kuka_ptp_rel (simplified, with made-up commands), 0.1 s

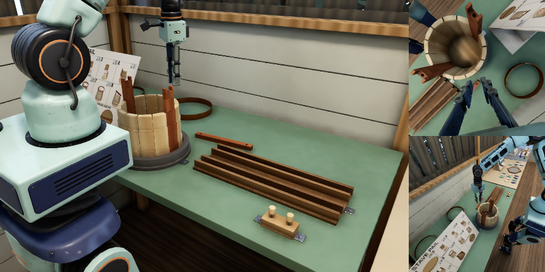R joints 12 36 39 99 -26 55 67, 507 146 228, -1 0 -100, 49 87 -1, 26. Torso joints 435. Base. Camera -274 -572 545, 71 54 -45, 60 -80 -1

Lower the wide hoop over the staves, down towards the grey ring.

PTP_REL {A1 -2.43, A2 4.12, A3 -1.03, A4 -4.24, A5 -1.63, A6 0.39, A7 5.82}
